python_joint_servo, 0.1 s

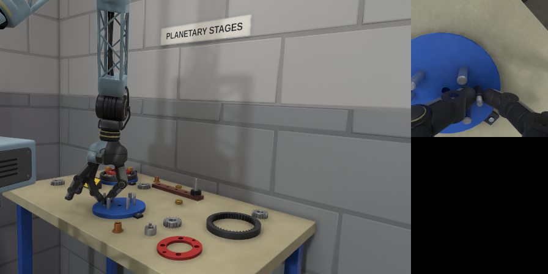R joints 19 37 20 130 -25 18 -87, 541 9 47, -1 8 -100, -31 95 8, 7, tips 0 -17 175, 30 96 176, 0 13 178, -30 95 176. Torso joints 583. Base. Camera -239 -569 348, 94 31 -11, 32 -95 5
arm.servo_j([0.332, 0.647, 0.348, 2.262, -0.435, 0.307, -1.518])
arm.gripper.move(0.007)
arm.move_thumb(0.000, -0.017, 0.175)
arm.move_index(0.030, 0.096, 0.176)
arm.move_middle(0.000, 0.013, 0.178)
arm.move_ring(-0.030, 0.095, 0.176)
torso.move(0.583)
base.move(0.000, 0.000, 0.000)

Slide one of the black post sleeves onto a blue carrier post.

arm.servo_j([0.325, 0.655, 0.340, 2.262, -0.440, 0.297, -1.514])
arm.gripper.move(0.000)
arm.move_thumb(0.000, -0.003, 0.170)
arm.move_middle(0.000, -0.005, 0.169)
